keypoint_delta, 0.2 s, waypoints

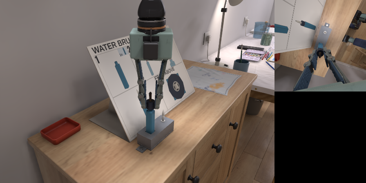R 30 274 496, 0 100 1, 100 0 -9, 21. Base. Camera 417, -1 45 89, 100 2 0

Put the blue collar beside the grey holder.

R500500500523500489477500511 B500500500
